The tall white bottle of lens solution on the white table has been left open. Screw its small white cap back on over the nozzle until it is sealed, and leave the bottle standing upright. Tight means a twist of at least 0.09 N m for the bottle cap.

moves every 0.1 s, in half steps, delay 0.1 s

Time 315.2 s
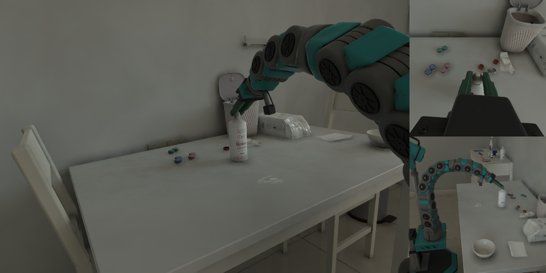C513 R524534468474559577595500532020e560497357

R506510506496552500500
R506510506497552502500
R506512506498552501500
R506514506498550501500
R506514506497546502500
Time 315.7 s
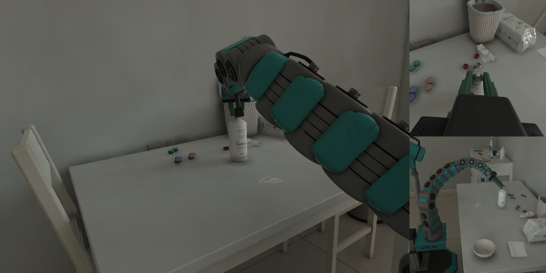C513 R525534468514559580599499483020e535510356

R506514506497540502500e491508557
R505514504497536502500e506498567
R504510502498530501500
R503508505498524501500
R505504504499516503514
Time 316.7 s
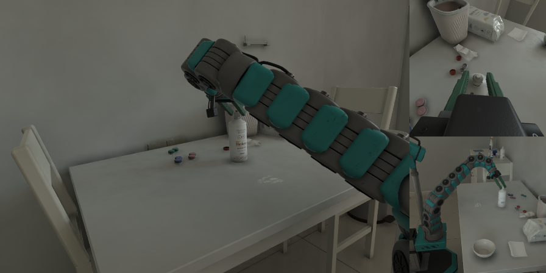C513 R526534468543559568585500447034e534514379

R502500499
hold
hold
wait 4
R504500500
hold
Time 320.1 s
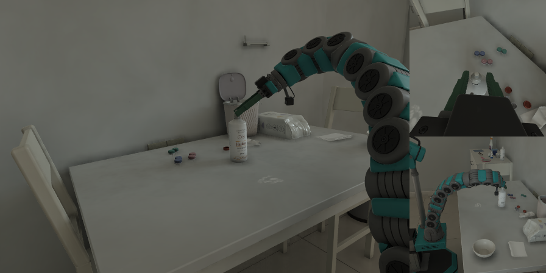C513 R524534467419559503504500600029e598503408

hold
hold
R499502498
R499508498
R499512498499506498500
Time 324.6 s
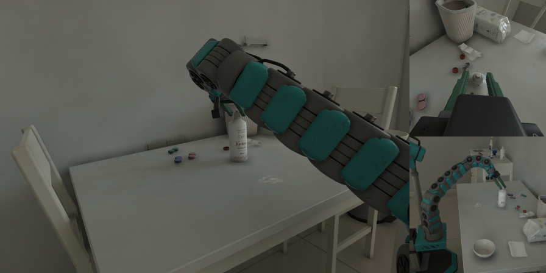C513 R526535468536559572590500456034e532513371

R500496500500470500500
R502496499503466501500
R501496497503464501500e518488453
R499496498502456499500
R499494498502446499500
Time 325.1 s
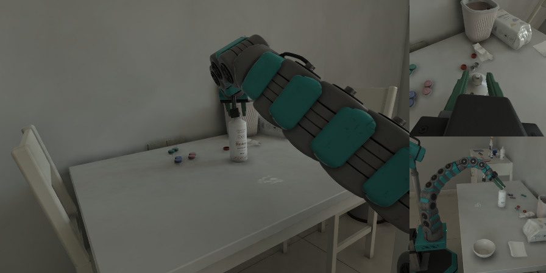C513 R525535469512559580599500485034e534510358

R499498498500442500500
R499500498500440500500
R499502498502436499500e614454524
R498502497502436499500e611466542
R498498497500434500500e615474563
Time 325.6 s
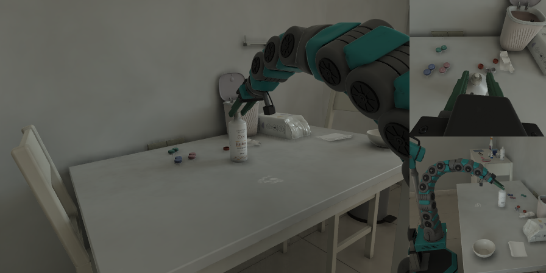C513 R525535469466559573591500542034e560496357

R495498496500428500500
R496498498501424502500
R499500498501420502500
R503500498500424500500
R503500498498432501500
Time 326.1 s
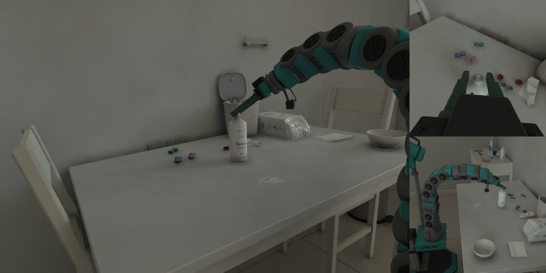C513 R523534468427559534542500591034e592494382

R502502499498446501500
R502502499500460500466
R500500496501474502500
hold
hold
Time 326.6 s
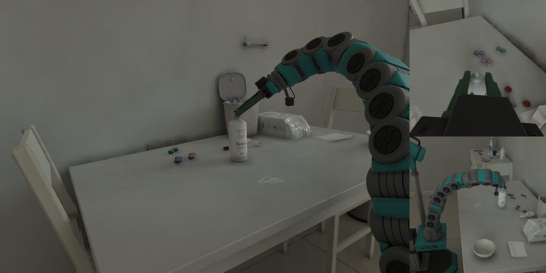C513 R524535467419558504505500600024e598503407

hold
hold
hold
R499502498499500498500
R499508498
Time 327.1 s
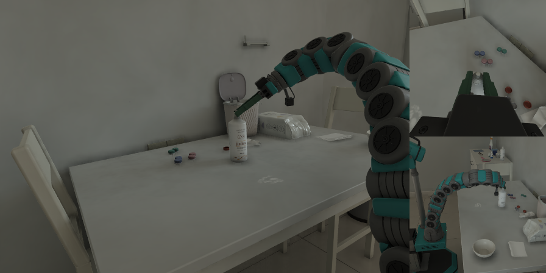C513 R524535467419559504504500600020e598503407

R497512499499506498500
R498512501498516497500
R497512502498526497500
R498512504498536497500e486472431
R499512506498544497500
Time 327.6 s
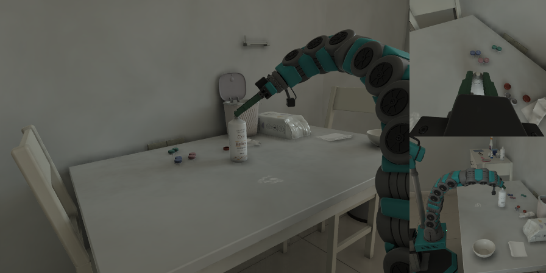C513 R524535467420559515519500598020e598501401

R498512504498550497500
R499514506498552497500
R500514507498554497500
R500514504498554497500
R500514507498554497500
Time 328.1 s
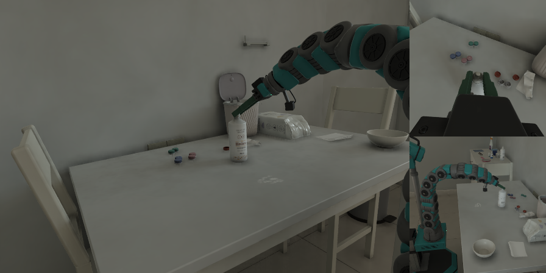C513 R524535468436559550561500579020e589494378

R503514508496554498500
R503514508496552498500
R503512508497552499500
R504512507497554499500
R504512507497554499500
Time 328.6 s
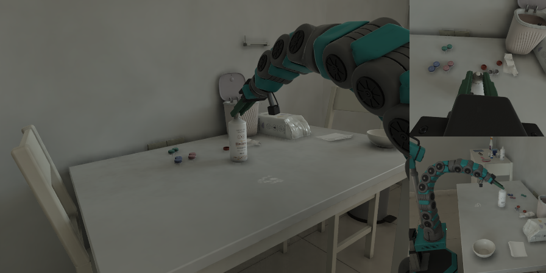C513 R524535468467559574592500540020e563496358

R504512507497552499500
R504510507497552499500
R506510506497552499500
R506512506497550502500
R506514506497550502500
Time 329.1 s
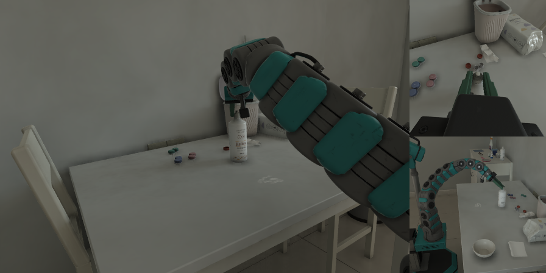C513 R525535468507559580600500491020e536510355

R507514507497546499500
R507514507498538501500e495504557
R506514506497532502500e511496564
R506512506497526502500e515500566
R504510507498520501500e519504568
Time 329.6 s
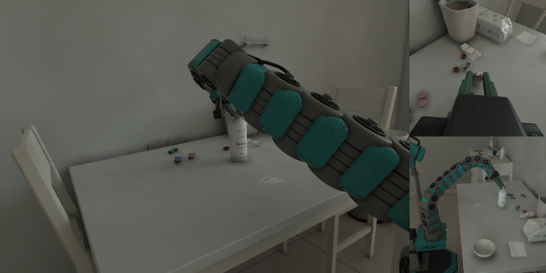C513 R526535468537559572589500455020e530514368

R506506506498516501514
R507502503500512500500e521502553
R504500502e519500519
Re504500502
Re506498501
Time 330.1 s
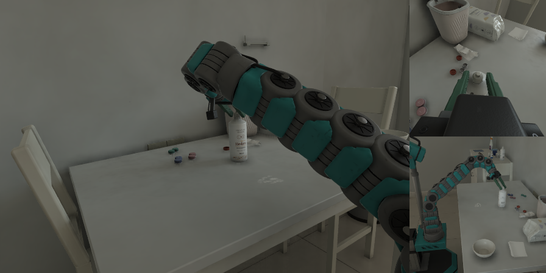C513 R526535469543558569584500446034e534514378

R502498499
Re513508520
R502498499e516508523
Re519508523
Re519508523
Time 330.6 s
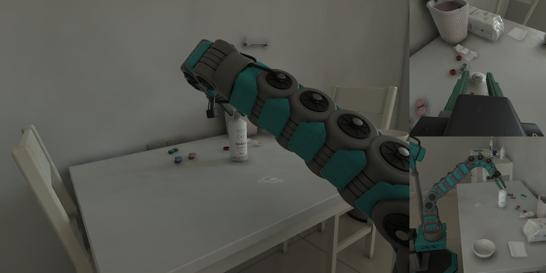C513 R526535469543559568584500446034e532513377

Re519508523
Re519508523
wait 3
R503496498
R503492498
R501486497504498502500
R500480496505498504500
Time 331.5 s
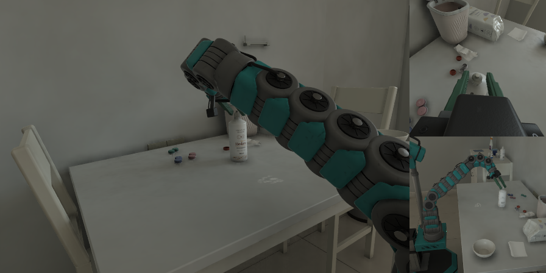C513 R526534468543559569584501446034e532513377

R500476493505498504500e497492488
R500468493505498504500e495492480
R501466490506496506500e503488482
R505464492507498507500
R505464492507498507500
